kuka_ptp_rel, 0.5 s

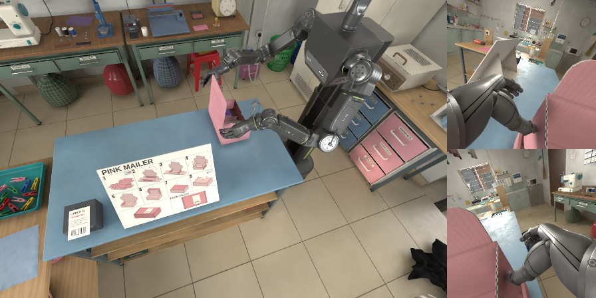R joints 25 26 -22 101 24 -51 78, 628 -142 1004, 40 71 -58, 87 -50 0, 64, tips 11 3 104, 18 78 105, 3 79 105, -10 79 102, -23 80 90. L joints 24 26 -24 102 20 -52 83, 626 140 1004, 43 -69 -58, -85 -53 0, 64, tips 11 -2 105, 18 -79 105, 4 -79 105, -10 -79 102, -23 -80 90. Torso joints 791. Base. Camera 870 713 1777, -21 -50 -84, -95 30 6

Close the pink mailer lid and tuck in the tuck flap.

R: PTP_REL {A1 9.95, A2 3.03, A3 -8.20, A4 -12.27, A5 30.74, A6 5.41, A7 -26.58}
R: GRIP(69.6)
R: SET_thumb({thumb_x 1.1, thumb_y -2.8, thumb_z 0.1})
L: PTP_REL {A1 10.42, A2 3.82, A3 -8.91, A4 -12.21, A5 32.31, A6 7.43, A7 -26.72}
L: GRIP(68.6)
L: SET_thumb({thumb_x 0.6, thumb_y 1.9, thumb_z -0.3})
